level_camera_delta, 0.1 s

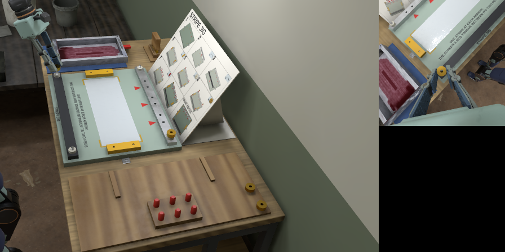R -373 860 1330, 43 90 -10, -24 0 -97, 26. Base. Camera 943, 7 63 77, 99 -12 0

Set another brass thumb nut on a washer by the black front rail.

R500504501500500500474
